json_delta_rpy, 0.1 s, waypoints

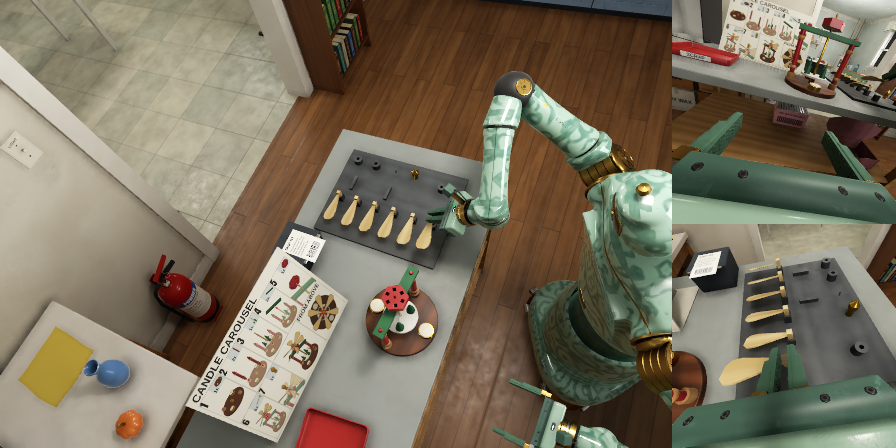R 557 -203 110, 66 -35 -66, -41 -91 7, 10. L 432 288 17, 87 -47 -17, -47 -88 3, 110. Base. Camera 598 398 1263, 18 -46 -87, -98 1 -20

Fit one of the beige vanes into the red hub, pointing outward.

{"right": {"position": {"x": 3.5, "y": 38.2, "z": 63.9}, "rotation": {"roll": 0.6, "pitch": -0.4, "yaw": 4.1}, "grip": 0.00}, "left": {"position": {"x": 0.2, "y": -0.4, "z": -0.1}, "rotation": {"roll": -0.1, "pitch": -0.7, "yaw": 0.0}}, "base": {"forward": -0.3, "left": -0.3, "turn_left": 0.0}}
